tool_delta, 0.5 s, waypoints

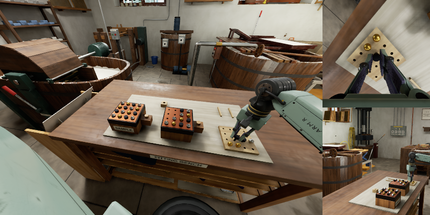R 357 418 300, 0 100 0, -57 0 82, 18. Base. Camera 485, 0 64 77, 100 0 0

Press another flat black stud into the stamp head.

R532535421500500500482 B500500500
